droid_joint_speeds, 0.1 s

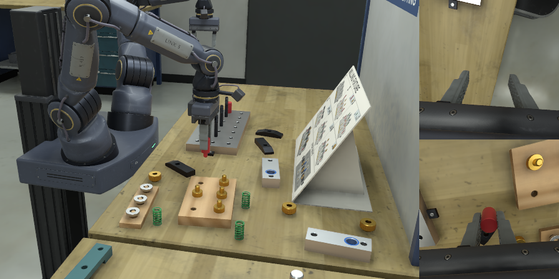R joints 8 24 29 108 -35 63 39, 411 -153 95, 0 0 -100, 0 -100 0, 23. L joints -48 -34 -50 101 -46 100 -87, 241 459 224, 0 0 -100, -99 -15 1, 61. Torso joints 448. Base. Camera 695 -1231 559, -23 90 -38, 97 25 1

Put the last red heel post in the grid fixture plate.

[-0.71, 0.34, 0.05, -0.16, -0.03, 0.11, 0.75, 0.91, 0.00, 0.00, 0.00, 0.00, 0.00, 0.00, 0.00, 0.45, 0.000, 0.000, 0.000, 0.00]
